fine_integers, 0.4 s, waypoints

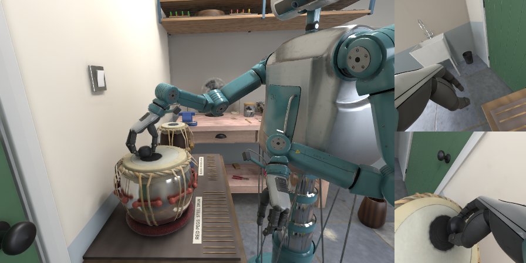R 605 -16 281, 0 1 -100, 93 38 0, 42, tips 14 17 124, 19 74 125, 5 74 125. L 270 237 140, 34 0 -94, 0 -100 0, 11, tips 15 -29 125, 15 -65 126, 6 -44 74. Base. Camera 482 639 526, -10 -96 -27, -99 11 -3
60522,-1602,28061,-17483,-26054,-94,4164,1410,1736,12389,1903,7413,12501,456,7386,12516,26975,23747,13979,-30920,-8,-5476,1068,1474,-2861,12483,1540,-6487,12561,643,-4370,7436,0,0,0

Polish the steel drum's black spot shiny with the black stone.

55546,-2545,27158,-17499,-26041,-4,2650,1849,5946,10897,1977,4788,11718,558,5948,12015,27077,23817,13948,-30936,-11,-5461,1026,1492,-2864,12487,1530,-6468,12559,639,-4377,7454,4,2,4
